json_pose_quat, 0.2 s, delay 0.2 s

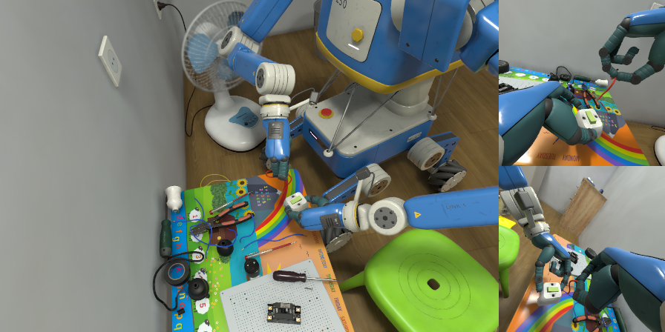R 400 169 351, 3 21 -98, 59 78 19, 0, tips 18 40 107, 19 51 109, 6 45 63. L 386 208 269, 3 -82 -57, -100 -4 0, 26, tips 15 -18 124, 15 -73 126, 6 -45 63. Base. Camera 609 566 950, -20 -60 -77, -90 43 -11
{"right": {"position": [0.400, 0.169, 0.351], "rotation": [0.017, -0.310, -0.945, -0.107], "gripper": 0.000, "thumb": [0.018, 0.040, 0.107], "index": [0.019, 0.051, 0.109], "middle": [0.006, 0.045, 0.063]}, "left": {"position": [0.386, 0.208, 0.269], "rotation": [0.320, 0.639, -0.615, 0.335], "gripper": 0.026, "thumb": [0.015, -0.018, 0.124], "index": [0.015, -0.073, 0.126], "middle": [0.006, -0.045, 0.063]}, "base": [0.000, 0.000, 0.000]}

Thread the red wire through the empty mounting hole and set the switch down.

{"right": {"position": [0.400, 0.169, 0.339], "thumb": [0.018, 0.045, 0.104], "index": [0.020, 0.046, 0.105]}, "left": {"position": [0.387, 0.167, 0.264], "rotation": [0.320, 0.639, -0.615, 0.334], "gripper": 0.011, "thumb": [0.017, -0.037, 0.120], "index": [0.017, -0.055, 0.121]}}
